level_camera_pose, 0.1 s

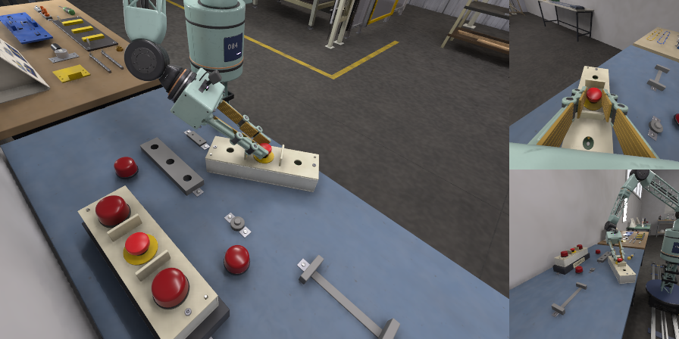R 50 468 525, 81 57 -15, -18 0 -98, 38. Base. Camera 569, 6 74 68, 100 -8 0
R512617381581557485482500402038 B500500500

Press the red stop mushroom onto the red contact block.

R512618381581557485482500402028
